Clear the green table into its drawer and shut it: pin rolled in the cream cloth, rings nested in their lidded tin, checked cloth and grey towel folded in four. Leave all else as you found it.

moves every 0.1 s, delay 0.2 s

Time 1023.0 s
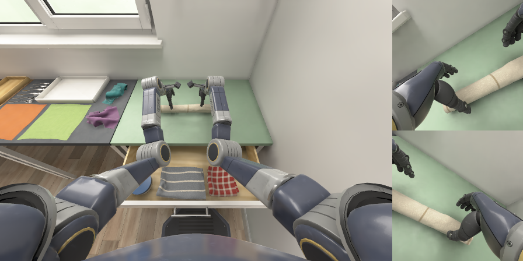C554 R509635403484599506499494600071t515504624i521590625m504590625r487591622l472592608e524601297 L465635403515599506501506400095t515509624i521401626m504396625r487398622l472399604e464607298 E500554

R501508497 L500508496500499500500t499495500i500505500m500505500r500505500l500503501
R501508497 L500508496t499495500m500505500r500505500l500502501
R501509497 L501508497m500505500
R500509497 L500508498t500495500i500501500m500501500
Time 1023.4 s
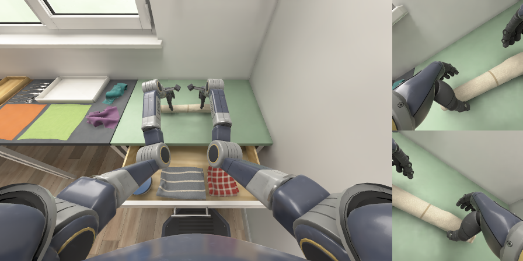C554 R509638402484599505498495600071t515504624i521590625m504590625r487591622l472592608e525602296 L465639401515599505502505400081t515501624i521407625m504404625r487405622l473407608e464608297 E500554

R500509498 L500509498t501489500i500505500m500503500r500501500
R500510498 L500510498t500498500i500501500m500501500r500501500l500501500
R501510499 L500510499t500502500m500503500
R501509498 L500509499
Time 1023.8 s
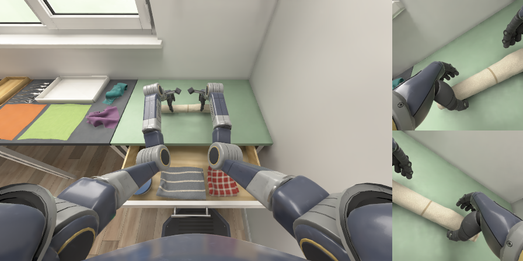C554 R509643402484599505498495600071t515504624i521590625m504590625r487591622l472592608e525604296 L465643401515599505502505400069t515493624i521411625m504407625r487408622l472406608e463610296 E500554

R501508499 L500508499l500501501
R500508499 L500506498
R500506499 L500506498
R500505498 L501506499l500499500
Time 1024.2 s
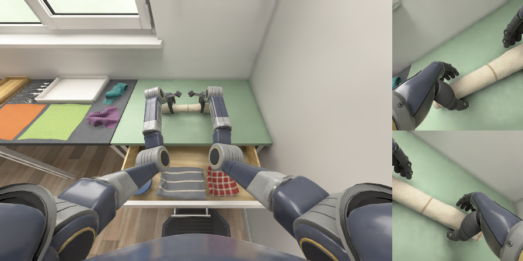C554 R509647402484599505498495600071t515504624i521590625m504590625r487591622l472592608e526604295 L465647401515599506502505400072t515497624i521409625m504409625r487408622l472408608e463610295 E500554

R500506498 L500506499
R500506499 L500505499
R501506499 L500505499
R501505499 L500505499
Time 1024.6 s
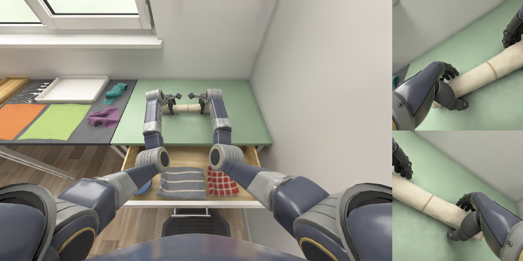C554 R509650402484599505498495600071t515504624i521590625m504590625r487591622l472592608e526605295 L465650401515599505502505400072t515497624i521409625m504409625r487409622l472408608e463611295 E500554

hold
hold
hold
hold
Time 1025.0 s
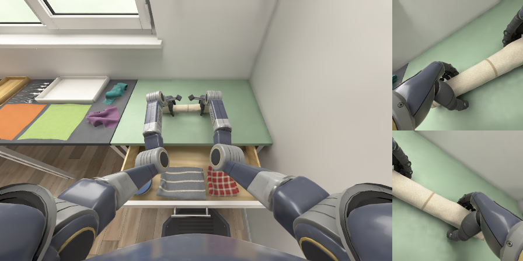C554 R509652402484599505498495600071t515504624i521590625m504590625r487591622l472592608e527605295 L465652401515599506502505400072t515497624i521409625m504409625r487409622l472408608e462611295 E500554

hold
L501499499
hold
R501499498
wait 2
Rt500506500i500495500m500496500r500496500l500496501 Lt500495500i500504500m500504500r500504500l500504501
R500499499i500494500m500495500r500495500l500495501 Li500505500m500505500r500505500l500505501
Rt500506500i500494500m500495500l500494500 Lt500495500i500505500m500505500r500505500l500505500
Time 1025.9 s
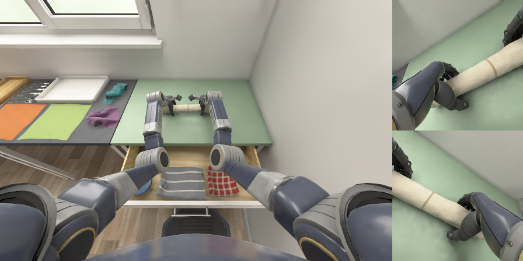C554 R509652402484599505498495600070t515505624i521589625m504590625r487590622l472591609e527605295 L465652401515599506502505400071t515496624i521410625m504410625r487409621l473410609e463611295 E500554

Rt500506500i500494500m500495500r500495500l500495500 Lt500495500i500505500m500505500r500505500l499500499
Ri500495500m500495500r500495500l500495500 Lt500495500i500505500m500505500r500505500l499498499
Rt500504500i500495500m500495500r500495500l500495500 Lt500495500i500505500m500505500r500505500l499497498
Rt500504500i500495500m500495500r500495500l500495500 Lt500496500i500505500m500505500r500505500l499497498
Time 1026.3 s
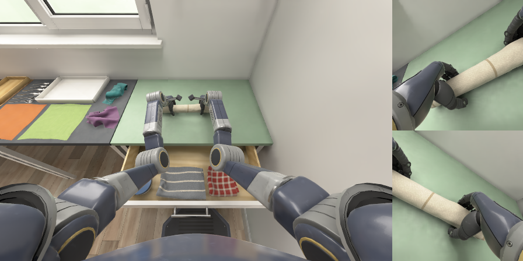C554 R509652402484599505498495600054t515513624i521581625m504583625r487583622l472583609e527605295 L465652401515599506502505400057t515489624i521417625m504417625r487416621l473417611e463611295 E500554

Rt500504500i500495500m500495500r500495500l500495500 Lt500496500i500505500m500505500r500505500l499496498
Rt500504500i500495500m500495500r500495500l500495500 Lt500496500i500505500m500505500r500505500l499492498
Rt500504500i500496500m500495500r500495500l500495500 Lt500496500i500505500m500505500r500505500
Ri500496500m500495500r500495500l500495500 Lt500496500i500505500m500505500r500505500
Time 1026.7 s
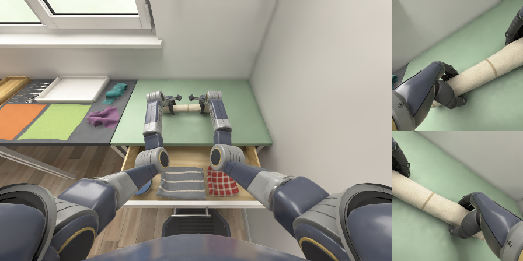C554 R509652402484599505498495600044t515517624i521575625m504577625r487577622l472576609e527605295 L465652401515599506502505400046t515484624i521423625m504423625r488422622l473416611e463611295 E500554

Rt500504500i500496500m500495500r500495500l500495500 Lt500496500i500505500m500505500r500505500
Ri500496500m500495500r500495500l500495500 Lt500496500i500505500m500505500r500505500
Rt500504500i500496500m500495500r500495500l501495500 Lt500496500i500505500m500505500r500505500
Rt500505500i500496500m500495500r500494500l501494500 Lt500496500i500506500m500505500r500505500
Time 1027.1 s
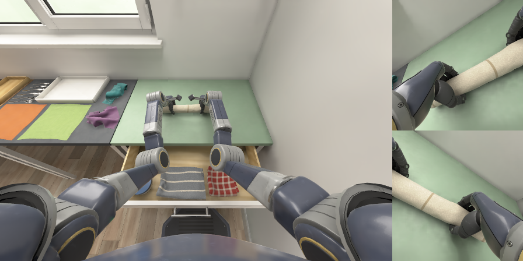C554 R509652402484599505498495600037t515519624i521570625m504571625r487572622l472572609e527605295 L465652401515599506502505400037t515481624i521428625m504429625r488428622l472410609e463611295 E500554

Rt500501500i500495500m500495500r500494500l501494500 Lt500495500i500506500m500505500r500505500
Ri500495500m500495500r500494500 Lt500499500i500507500m500506500r500505500
Ri500495500m500495500r500494500l501500500 Li500509499m500506499r500506500
Ri500494500m500495500r500494500 L501499498i500510499m500507499r500506500
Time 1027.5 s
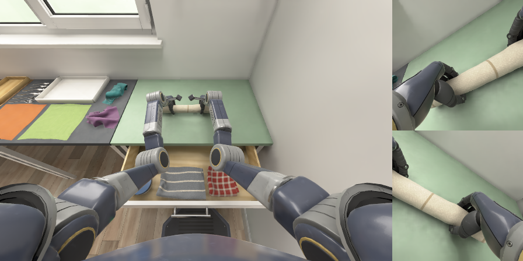C554 R509652402484599505498495600034t514517625i521567626m504565625r487565622l472568610e527605295 L465652401515599506502505400034t515481625i521431626m504432626r487433622l472410609e463611294 E500554

Ri500494500m500495500r500494500 Lt500498500i500510499m500507499r500506499
Ri500493500m500494500r500493499 Li500504499m500507499r500507499
Ri500492499m500494499r501493499 Lt500497499m500507499r500506499
Ri500491499m500493499r501492499 Lm500507499r500506500
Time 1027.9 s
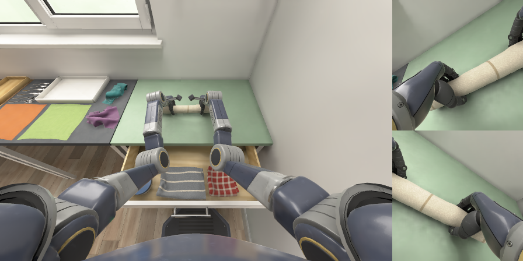C554 R509652402484599505498495600032t514514625i521562627m504560626r487559623l473569610e527605295 L465652401515599505502505400033t515486625i521437627m504438626r487439622l472410609e463611294 E500554

Rt501506500i500495499m500493499r501492499 L500499499t501496499m500507499r500506500
Rm500493499r500497499 Lt501496500m500507499r500507499
Rt501507500m501492499 Lt501496500m500508499r501508499
Rm501492499 Lm500508499r501508499
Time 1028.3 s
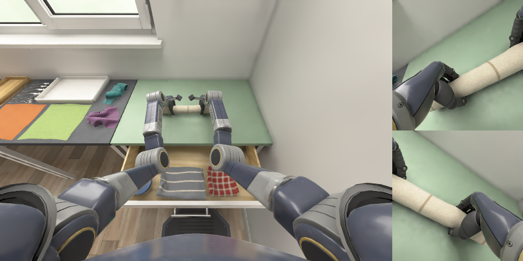C554 R509652402484599505498494600032t514510625i522559627m503556627r487555623l473569610e527605295 L465652401515599506502505400033t514488624i521438626m504442627r487443623l472410609e463611294 E500554

Rt501512499i499494498m501496498r501497499 Lt500496500m500509498r501508499
Rt501520498i499490497m500494496r501496498l500499500 Lt500491499i500503499m500505497r500503498
Rt502528495i499486495m501492495 Lt501482498i500507498m500506496
Rt502529495i499485495r500495498 Lt501474497i499510497m501507496
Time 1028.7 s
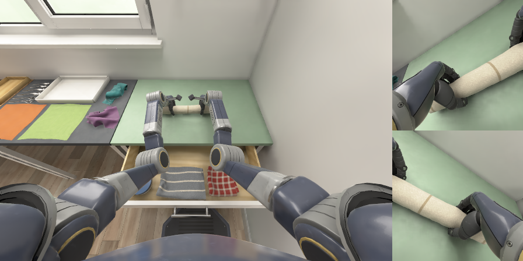C554 R509652402484599505498494600030t514512625i521558626m504554627r488555623l473569610e527605295 L465652401515599506502506400034t515491624i521439625m504445627r487447624l472410609e462611295 E500554

Rr500497498l500498499 Lt502473496i499509497m501508496r501504498l501501500
Rr500497499 Lr501505498
Rm500492496 Li500510497m500509496
Rt502521496i499486495m500493497r501498499 Ll501502500
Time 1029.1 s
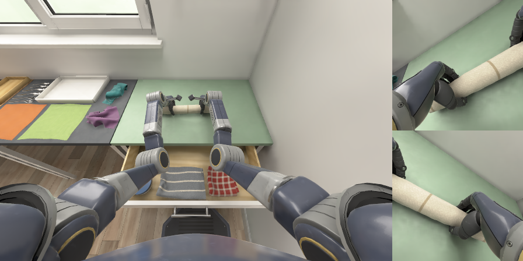C554 R509652402484599505498495600024t514517624i521558626m505553626r487553622l472567609e527605295 L465652401515599506502505400029t515487624i520440625m504445626r487446623l472410609e463611295 E500554

Rr501497499
Rt502522496i499485495m500492497 Lm501509496
Rt502523496i499484495r500498499 Lt502476496i499511496l500501500
Rt502524495r500497499 Ll500501500
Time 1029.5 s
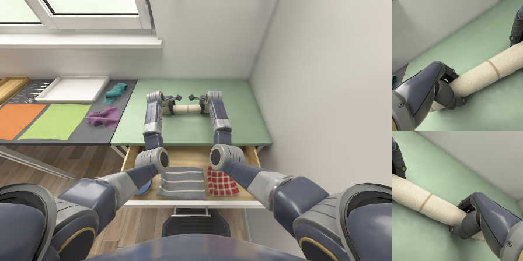C554 R509652402484599505498494600023t514517624i521558626m504552626r488553622l472566609e527605295 L465652401515599505502505400029t515486624i521441625m503445626r487446623l473413609e463611295 E500554

Rt502525495i500483494m501492496 Ll500501500
Rm501492496 Ll500501500
Ll500501500
Rt502525495 Ll500501500
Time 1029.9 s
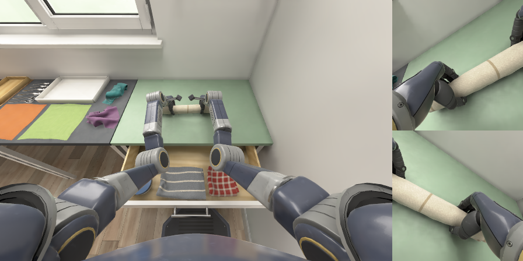C554 R509652402484599505498494600023t515517624i522558627m504551626r487552622l472566609e527605295 L465652401515599505502505400028t515486624i520441625m504445626r487447623l472414609e463611294 E500554

Ll500501500
Ll500501500
Ll500501500
Ll500501500
